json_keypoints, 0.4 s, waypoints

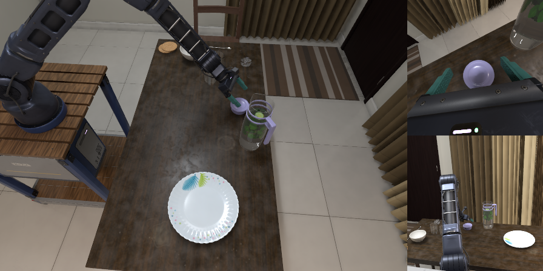R 1027 104 98, 70 -21 -68, -28 -96 1, 110. Camera 906 -656 878, -4 55 -83, 100 8 0
{"arm": {"points": [942.4, 129.5, 179.4, 1045.4, 166.4, 97.7, 1008.5, 41.7, 98.5]}}

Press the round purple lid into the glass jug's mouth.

{"arm": {"points": [941.6, 130.3, 153.1, 1044.5, 167.5, 71.6, 1008.1, 42.7, 72.3]}}
